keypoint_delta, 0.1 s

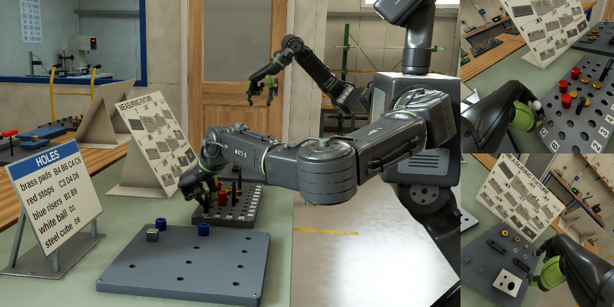R 106 177 1579, 0 100 0, -100 0 6, 28, tips 15 17 124, 15 76 125, 6 44 75, -10 40 66, -21 39 60. L -54 368 1066, 20 94 29, 84 -1 -54, 5, tips 16 -32 124, 16 -59 125, 7 -45 62, -10 -43 56, -22 -42 51. Base. Camera 399, 0 22 97, 100 -2 0

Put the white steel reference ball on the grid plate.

R500500500505500500496500500t499500500i500500500m500500500r500500499l500500500 L500505499497500503505500498t502483494i502516494m500500501r500500500l500500500 B500500500
